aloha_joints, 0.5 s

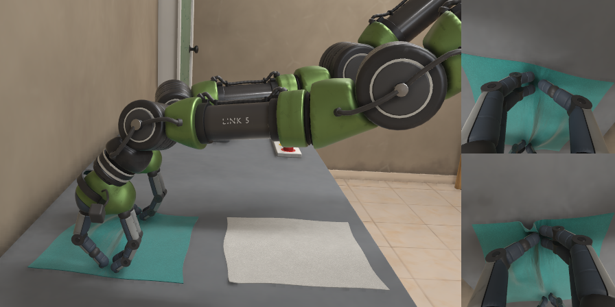R joints -11 40 44 -13 -46 -160, 746 -113 15, -1 0 -100, -100 6 1, 0, tips 0 -6 141, 12 10 144, -12 11 144. L joints -13 43 38 -14 -44 -158, 751 84 15, -1 0 -100, 100 4 -1, 4, tips 0 9 142, 12 -14 144, -12 -11 144. Torso joints 675. Base. Camera 547 741 397, 2 -96 -28, -100 -4 5
[-0.229, 0.752, 0.667, -0.246, -0.765, -2.754, 0.03, 0.000, 0.009, 0.142, 0.012, -0.014, 0.144, -0.012, -0.011, 0.144, -0.186, 0.697, 0.768, -0.219, -0.804, -2.796, 0.00, 0.000, -0.006, 0.141, 0.012, 0.010, 0.144, -0.012, 0.011, 0.144, 0.675, 0.000, 0.000, 0.000]

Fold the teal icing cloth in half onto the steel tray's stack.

[-0.228, 0.764, 0.633, -0.248, -0.742, -2.749, 0.13, 0.000, 0.018, 0.146, 0.012, -0.016, 0.148, -0.012, -0.015, 0.147, -0.184, 0.706, 0.738, -0.222, -0.784, -2.792, 0.07, 0.000, -0.012, 0.144, 0.012, 0.013, 0.146, -0.012, 0.013, 0.146, 0.675, 0.000, 0.000, 0.000]
